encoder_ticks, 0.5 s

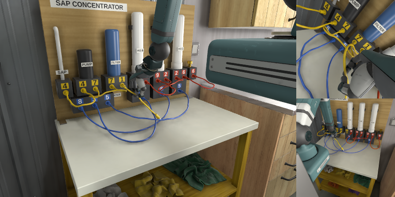R joints -11 52 114 -23 5, 577 117 139, 0 5 -100, 99 12 1, 0, tips 18 35 107, 20 52 108, 7 44 68. Torso joints 877. Camera -136 478 404, 82 -48 -32, -51 -86 1
1925,2638,3344,1784,2102,0,18,35,107,20,52,108,7,44,68,877

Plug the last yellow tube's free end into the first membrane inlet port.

1906,2581,3359,1828,2105,0,18,43,103,21,46,105,7,45,63,877
